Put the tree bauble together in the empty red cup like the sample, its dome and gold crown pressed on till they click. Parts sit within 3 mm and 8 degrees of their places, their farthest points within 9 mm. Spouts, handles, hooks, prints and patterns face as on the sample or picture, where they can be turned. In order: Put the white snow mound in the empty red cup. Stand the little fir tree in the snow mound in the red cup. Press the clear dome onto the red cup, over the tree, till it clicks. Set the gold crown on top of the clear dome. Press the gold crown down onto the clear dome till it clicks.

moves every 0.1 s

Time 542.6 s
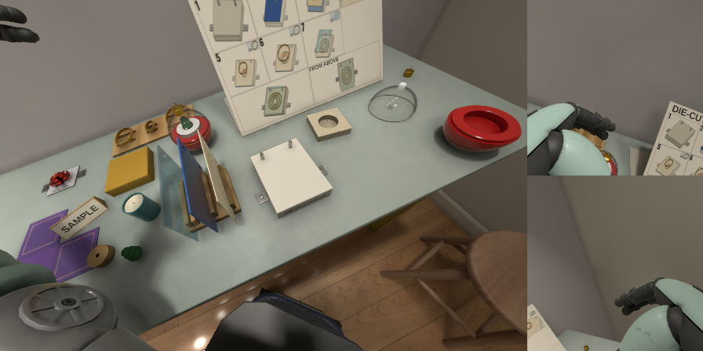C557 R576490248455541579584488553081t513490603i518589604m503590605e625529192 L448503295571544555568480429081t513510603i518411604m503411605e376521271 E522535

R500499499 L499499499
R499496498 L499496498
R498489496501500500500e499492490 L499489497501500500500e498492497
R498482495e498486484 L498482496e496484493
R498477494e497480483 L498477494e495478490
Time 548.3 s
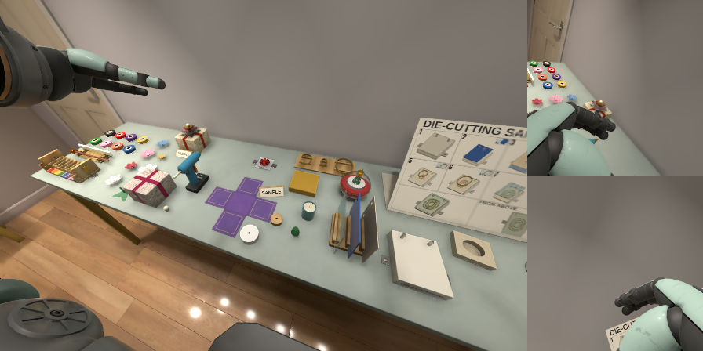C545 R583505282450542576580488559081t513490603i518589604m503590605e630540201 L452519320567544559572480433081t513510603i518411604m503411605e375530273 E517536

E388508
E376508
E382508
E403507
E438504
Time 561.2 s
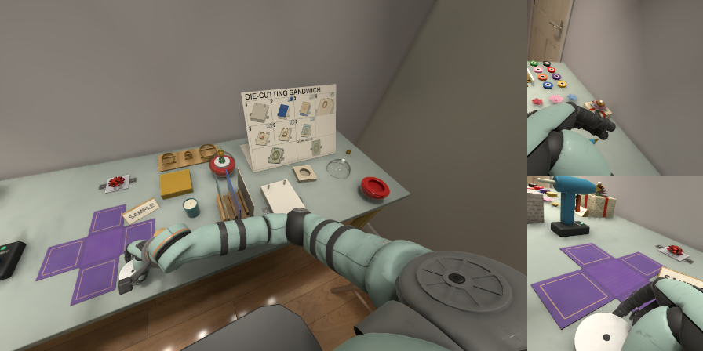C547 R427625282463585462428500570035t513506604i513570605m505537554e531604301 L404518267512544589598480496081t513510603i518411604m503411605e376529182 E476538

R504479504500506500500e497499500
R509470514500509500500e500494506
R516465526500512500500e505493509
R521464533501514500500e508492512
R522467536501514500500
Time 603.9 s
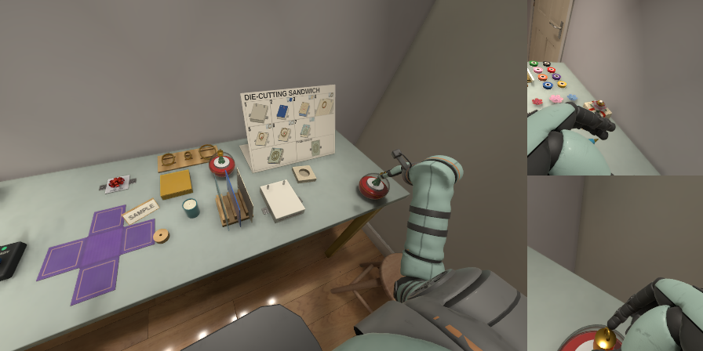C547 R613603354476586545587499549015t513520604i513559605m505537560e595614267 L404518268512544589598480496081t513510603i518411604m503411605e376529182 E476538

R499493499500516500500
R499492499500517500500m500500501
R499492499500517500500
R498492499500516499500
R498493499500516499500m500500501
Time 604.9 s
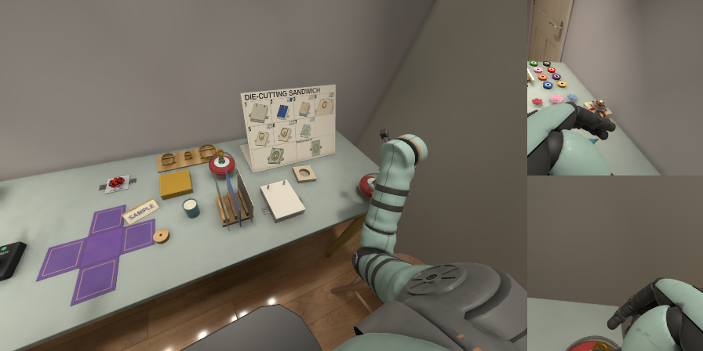C547 R613597354505586551600499493015t513520604i513559605m506537562e578615284 L404518267512544589598480496081t513510603i518411604m503411605e376529182 E476538

hold
hold
hold
R501500499
hold
R501499499
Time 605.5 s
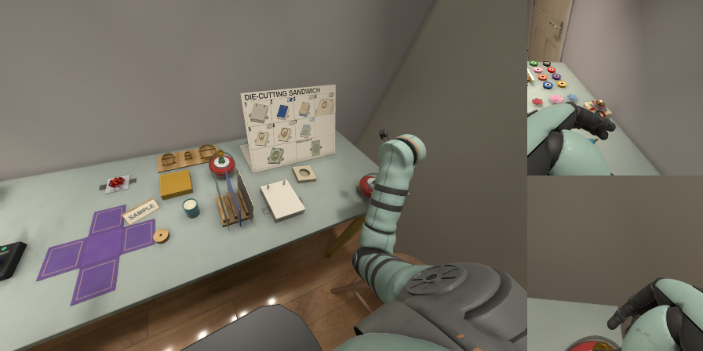C547 R613597355505586551600499492015t513520604i513559605m506537562e578615284 L404518267512544589598480496081t513510603i518411604m503411605e376529182 E476538

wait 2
Rt500503500i500497500
Rt500508500i500492500
R500500499t500503500i500496500
Rt500502500m500500499
R501500499t499503500i500496500m499500500
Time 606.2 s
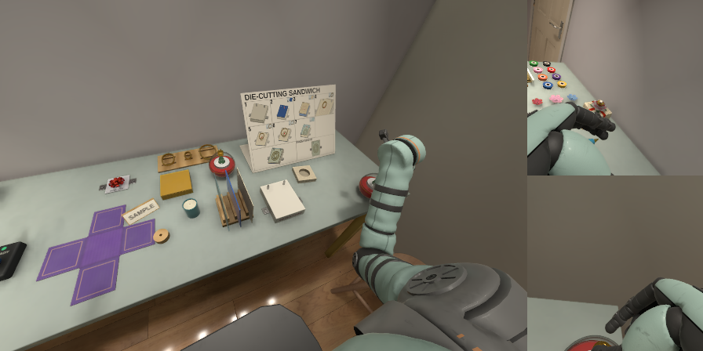C547 R613598354505586551600499492008t513524605i513554605m506537562e578615284 L404518267512544589598480496081t513510603i518411604m503411605e376529182 E476538

R501501499t499504500i500495500
R500502499t500505500
R500502499t500501500i500498500
R500503499t500501500i500498500m500500499
R500504499t500502500m501500500
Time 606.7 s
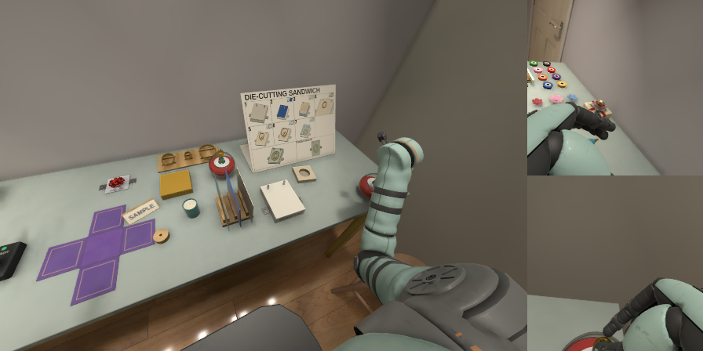C547 R613600354505586551600499493002t512528605i513549606m505537562e579616282 L404518267512544589598480496081t513510603i518411604m503411605e376529182 E476538

R501504499i500498499
R501504499i500498499m500500499
R501505500i500501500m500500501
R500506500t500501500i500500501
R500507501t500502500
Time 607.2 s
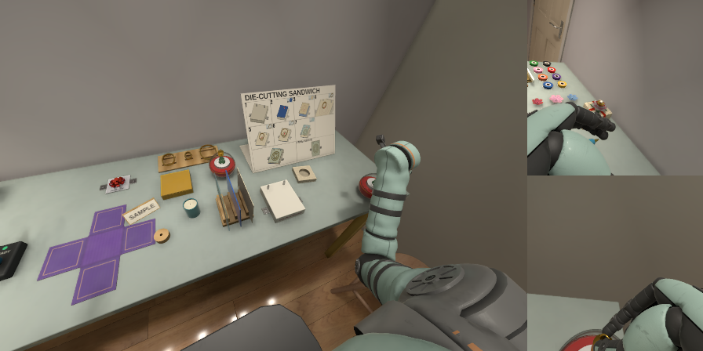C547 R613602355505585552600498492000t513530605i514547606m505537563e580617281 L404519268512544589598480496081t513510603i518411604m503411605e376530183 E476538

R501510502
R501512502i499501500
R501515502t499502499i499503500
R502517503
R502501502499500501500i498502500
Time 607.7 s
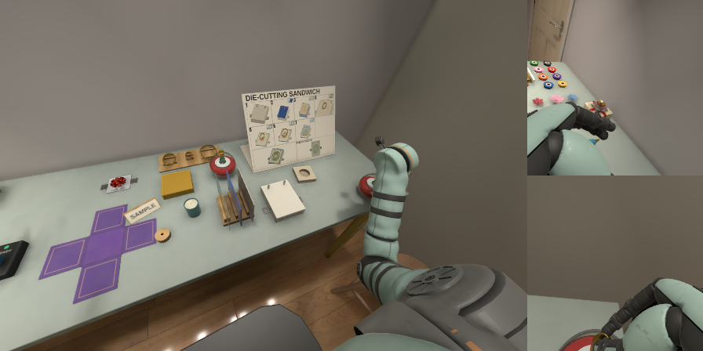C547 R614602355506585552600497492000t514530605i515548605m505537563e581617281 L404519268512544589598479496081t513510603i518411604m503411605e377529184 E476538

Rt498502499
Rt498502499
Ri499500500
hold
hold
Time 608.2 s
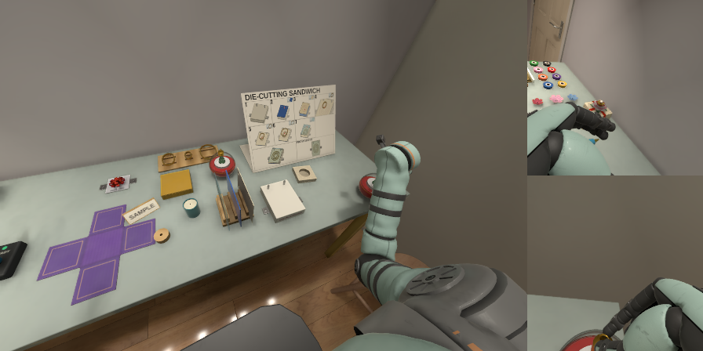C547 R613601355506585552600498492000t512530604i513548605m505537563e579617281 L404518268512544589598480496081t513510603i518411604m503411605e376529183 E476538

R500501500499500501500t500497500i499506500
R500500500t499490500i498513500
R501500501499500501500t499486500i498517500 L501499500
R501497499t500486500i500510500
R501488496t501493500i501503500
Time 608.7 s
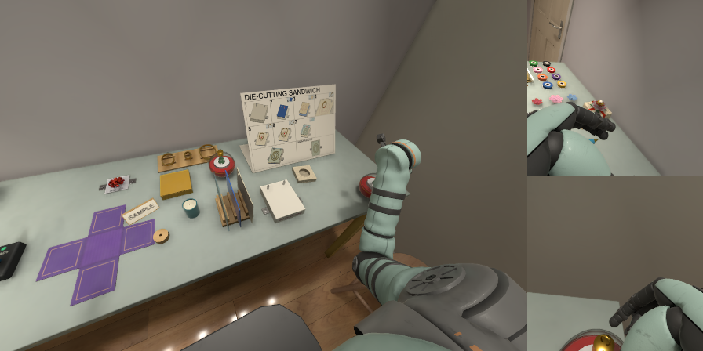C547 R613601354505586550600499492020t512517604i512563605m505537563e578616281 L404518268512544589598480496081t513510603i518411604m503411605e376529182 E476538

R502480491t501499500i501498500
R506477478e496498505
R510478464e496501499
R511483460t500501500
R510489464
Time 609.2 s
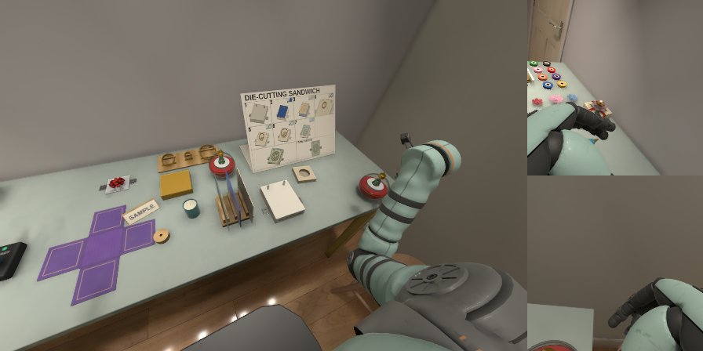C547 R617591339505586551600499492019t512517604i513561605m505537563e575617284 L404519268512544589598480496081t513510603i518411604m503411605e376530182 E476538

R507492473
R504495483
R503497491
hold
hold
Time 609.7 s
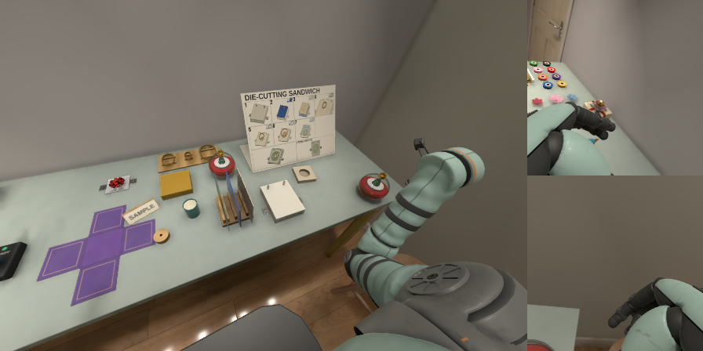C547 R619589333505586551600499492019t512518604i513561605m505537563e573617284 L403519268512544589598480496081t513510603i518411604m503411605e376530182 E476538

hold
R500499499
hold
hold
hold
